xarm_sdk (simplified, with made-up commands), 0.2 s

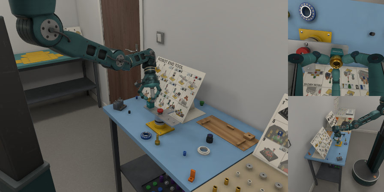R 582 -101 976, 0 -1 -100, 76 65 0, 29, tips 0 -24 135, 20 12 137, -19 11 136. Base. Camera -353 -639 1529, 76 47 -44, 52 -85 -2
arm.set_servo_cartesian([581.6, -101.5, 975.8, -179.8, 0.3, 130.8])
arm.set_gripper_position(169)
arm.move_thumb(0.0, -23.8, 135.4)
arm.move_index(20.2, 11.7, 136.5)
arm.move_middle(-18.9, 10.9, 136.0)
base.move(0.0, 0.0, 0.0)

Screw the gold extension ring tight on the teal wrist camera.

arm.set_servo_cartesian([581.8, -101.4, 975.4, -179.9, 0.2, 130.9])
arm.set_gripper_position(188)
arm.move_thumb(0.0, -24.9, 135.4)
arm.move_index(20.8, 12.1, 136.5)
arm.move_middle(-20.4, 11.4, 136.0)
